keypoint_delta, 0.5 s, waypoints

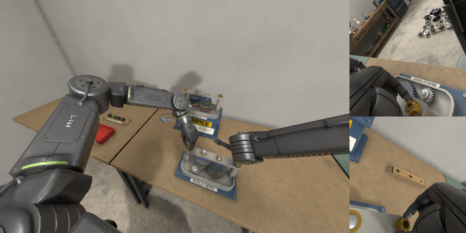R 251 430 254, 0 100 -1, 79 0 61, 11, tips 13 24 104, 13 56 105, 6 38 53, -9 36 47, -19 35 43. L 59 431 332, 0 100 1, -60 -1 80, 11, tips 11 -24 104, 13 -56 105, 6 -38 53, -8 -36 47, -18 -35 43. Base. Camera 577, 0 62 79, 100 0 0

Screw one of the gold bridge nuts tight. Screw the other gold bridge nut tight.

R501499498529501486472500519t500496500i500502500m499499508r501499507l500499505 L500499500485501471517501528t501503501i500497500m499501509r500502507l500502505 B500500500
